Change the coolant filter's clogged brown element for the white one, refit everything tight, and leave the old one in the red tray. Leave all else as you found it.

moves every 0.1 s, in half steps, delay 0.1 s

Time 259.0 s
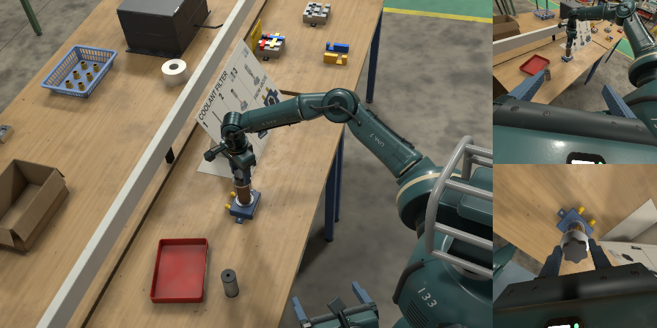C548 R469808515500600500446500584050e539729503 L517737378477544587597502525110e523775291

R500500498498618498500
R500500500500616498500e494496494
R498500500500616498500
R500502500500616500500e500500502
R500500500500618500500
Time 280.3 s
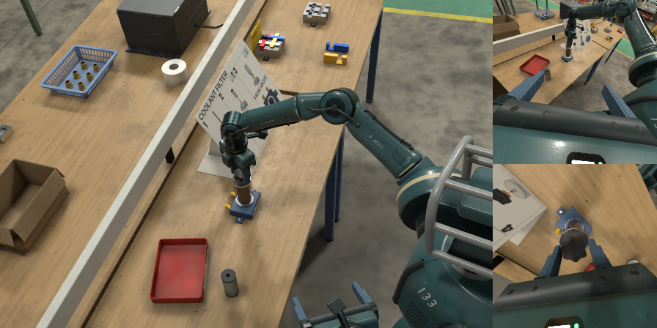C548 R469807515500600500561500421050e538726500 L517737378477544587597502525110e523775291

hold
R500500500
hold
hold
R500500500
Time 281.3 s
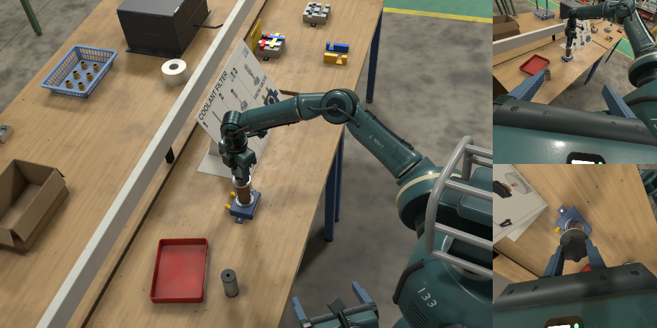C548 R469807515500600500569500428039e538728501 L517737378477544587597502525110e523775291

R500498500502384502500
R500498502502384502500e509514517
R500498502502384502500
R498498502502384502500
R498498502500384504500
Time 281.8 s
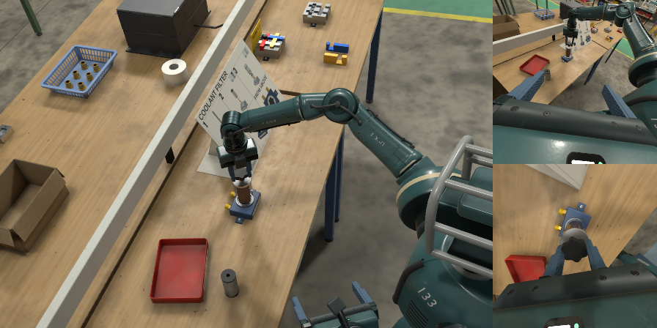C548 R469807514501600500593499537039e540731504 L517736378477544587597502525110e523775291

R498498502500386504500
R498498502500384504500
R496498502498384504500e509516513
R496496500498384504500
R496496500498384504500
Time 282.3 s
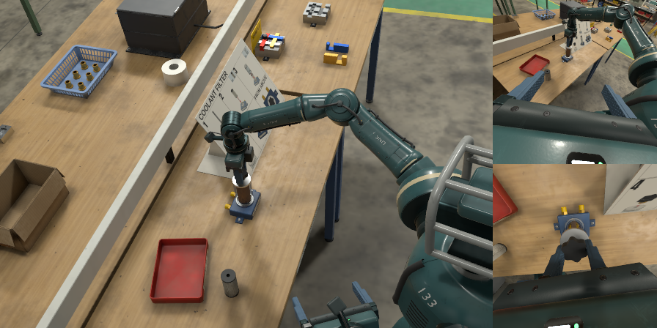C548 R469807515502600501510499599039e541734506 L517737378477544587597502525110e523775291

R496496500496384504500
R496496498496384504500
R496496498496386502500
R498496496496384502500
R498496496496384502500e500492498
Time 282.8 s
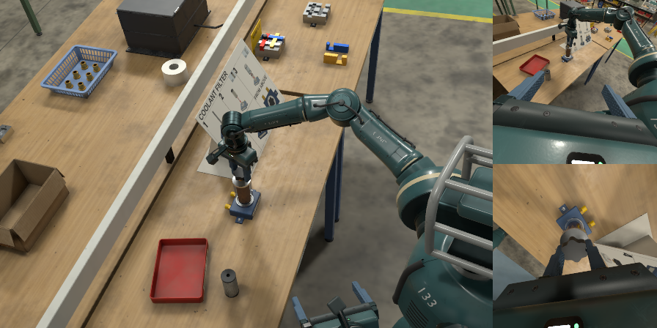C548 R469807515501600502417499555039e542736508 L517736378477544587597502525110e523775291

R498496496496384500500
R498494496496384500500
R500494496496384500500e500500500
R500494496496384500500
R502494496498384500500
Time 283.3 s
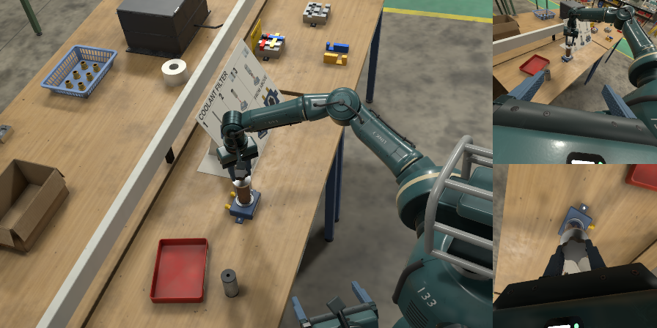C548 R468807515500600501412500452039e542735508 L516737379477544587597502525110e523775291

R502494496498392498500
R502496498498432498500
R502502498500474498500
hold
hold
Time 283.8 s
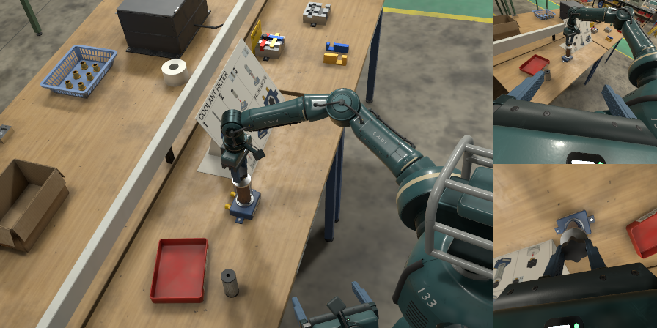C548 R468806515500600500458500409039e542736508 L517737378477544587597502525110e523775291

R502494498
R504488498498502500500
R507480490498512500500
R513478483500524500500
R520488467500546498500
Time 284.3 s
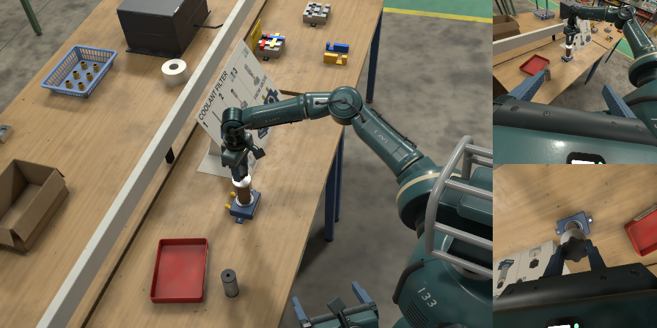C548 R469803513500600500453500412039e543735508 L517737378477544587597502525110e523775291

R529504451500568498500
R535530438500586500500e522472503
R540554430500596500500
R542576428500598500500
R540592432500596500500
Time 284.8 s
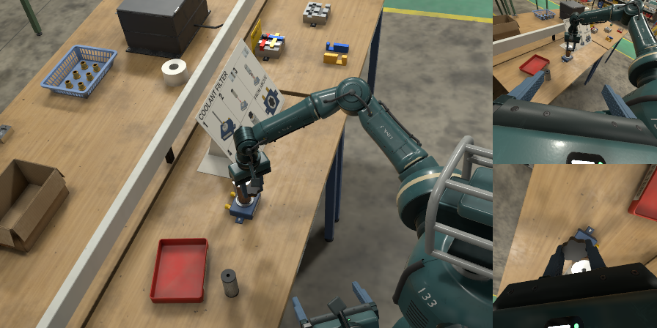C548 R479811498500600500406500465039e548728509 L517737378477544587597502525110e523775291

R538598436498592500500e475510487
R533598440498584500500e469518484
R527588453500566500500e465520482
R518574467500546500500e467518480
R511556481500528500500
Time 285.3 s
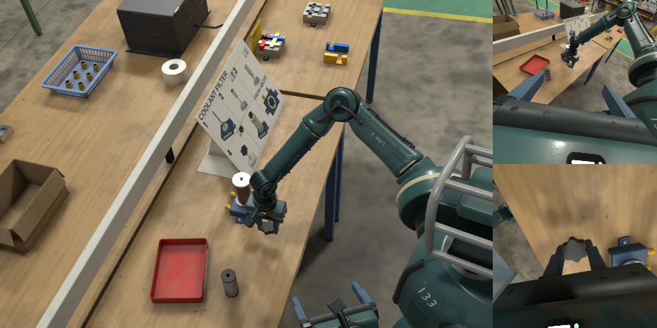C548 R488836483500600500407500537039e541731505 L517736378477544587597502525110e523775291

R504536492500512500500
R502518498
R500510500
hold
hold
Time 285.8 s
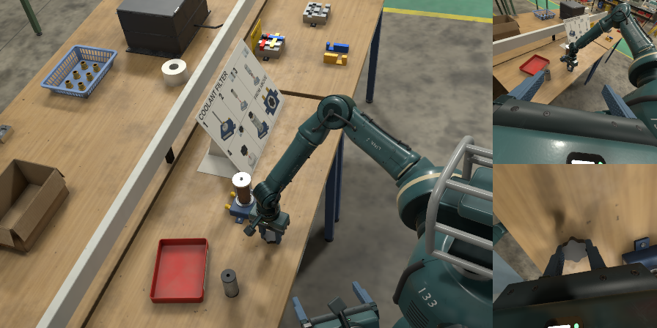C548 R489843481500600500411500545039e537734502 L517736378477544587597502525110e523775291

hold
R500500500
hold
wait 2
R500502500500500500512
hold
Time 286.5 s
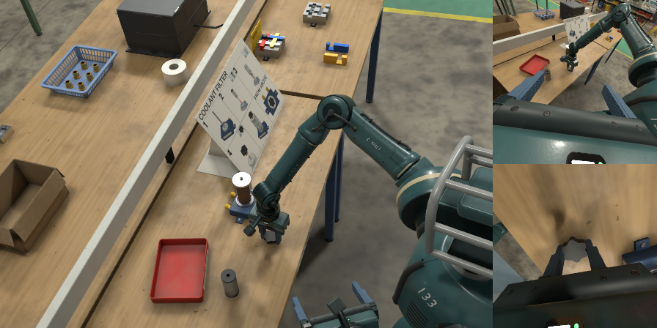C548 R489843481500600500411500545039e537734502 L517737378477544587597502525110e523775291

hold
hold
R500496500500500500509
R500488500
R500474504500504502500
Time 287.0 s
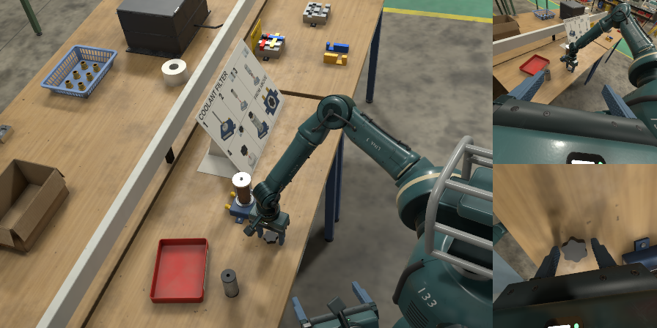C548 R489842481500600500411500545060e537734502 L517737378477544587597502525110e523775291

R499452510502514506500
R495430520503528514522
R488416531505548524500e559448521
R484414545504564534500e569454526
R481420555502578542500e569452516
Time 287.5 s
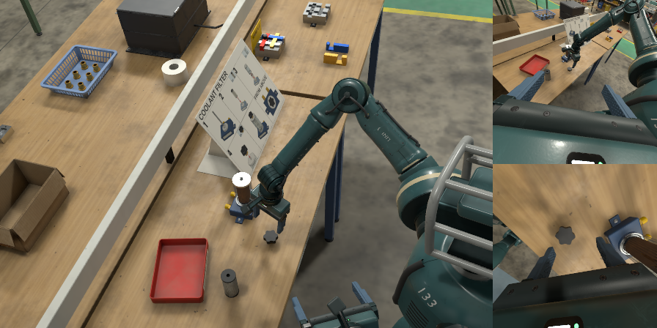C548 R487826486487599504428487568082e546724506 L517736378477544587597502525110e523775291

R479430559497584548500
R479446559489580549500e555476513
R481456559485576551500e553502527
R481474561481574551500e550532543
R475486561479570553500e547566555
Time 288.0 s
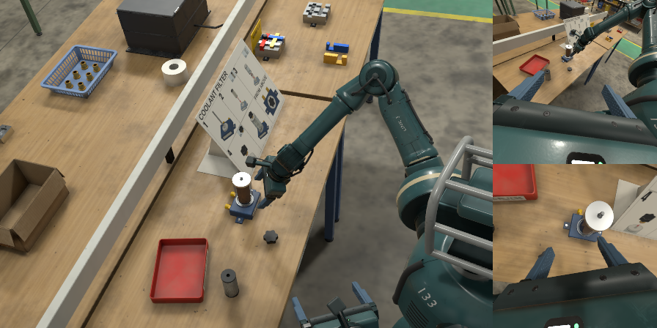C548 R482810502452586519501479598082e563716511 L517736378477544587597502525110e523775291

R467506554480554545500e527578548
R459524548484538535500e500568530
R454538538493522520500
R452548527498508508500
R457546520
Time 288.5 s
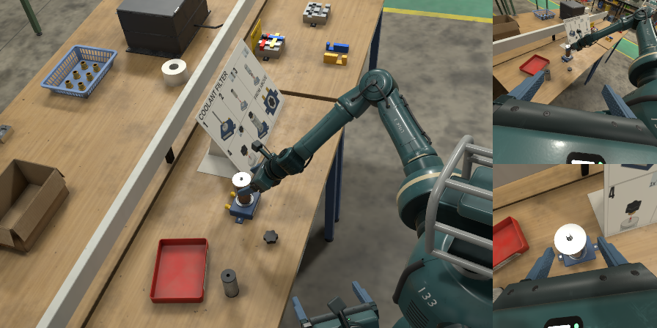C548 R471815514437572529541500591082e565732520 L517736378477544587597502525110e523775291

R465538514
R477526509
R486516505
hold
hold
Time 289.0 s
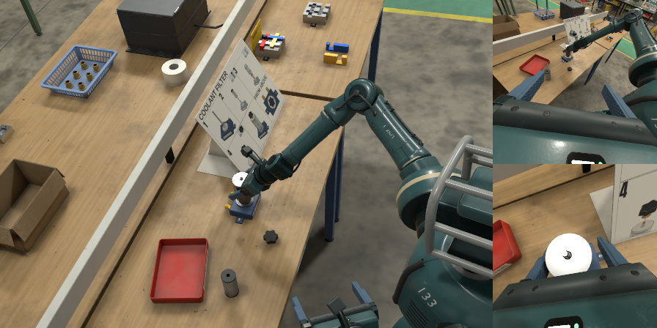C548 R464823517437572528541500591082e556736517 L517737378477544587597502525110e523775291

hold
R500498494500500500487
R498498492500500500467
R498498494
hold
